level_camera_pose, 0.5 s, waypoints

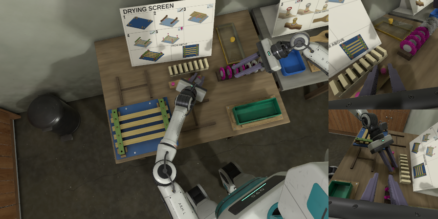R 311 946 416, -71 69 -16, -22 0 97, 30. L 166 1078 440, 35 64 68, 89 0 -46, 29. Base. Camera 1921, -1 97 25, 100 1 0
R578737354429569484478500597030 L541770360535564568589500454029 B500500500

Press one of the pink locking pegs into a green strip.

L541769360535564568589500454000
